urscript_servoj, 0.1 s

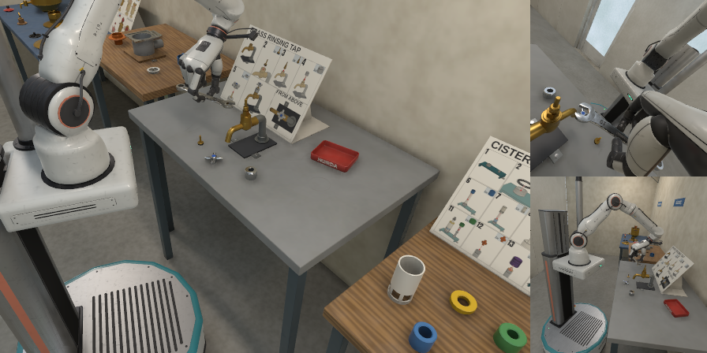R joints -36 35 88 -44 124 136, 434 244 982, -8 -7 -99, -80 -59 10, 5, tips 25 47 154, 26 82 156, 9 64 89, -15 60 80, -31 59 72. Torso joints 561. Base. Camera 223 -875 1570, 28 73 -62, 94 -33 4
servoj([-0.6309, 0.6123, 1.5289, -0.7708, 2.1722, 2.3801])
rq_move(246)
set_thumb([0.025, 0.047, 0.154])
set_index([0.026, 0.082, 0.156])
set_middle([0.009, 0.064, 0.089])
set_ring([-0.015, 0.060, 0.080])
set_little([-0.031, 0.059, 0.072])
set_torso([0.561])
set_base([0.000, 0.000, 0.0000])

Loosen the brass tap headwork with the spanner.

servoj([-0.6105, 0.6486, 1.4967, -0.7499, 2.1379, 2.3965])
rq_move(255)
set_thumb([0.027, 0.058, 0.149])
set_index([0.028, 0.071, 0.151])
set_ring([-0.014, 0.060, 0.079])
set_little([-0.030, 0.059, 0.072])
set_base([0.000, 0.000, 0.0001])
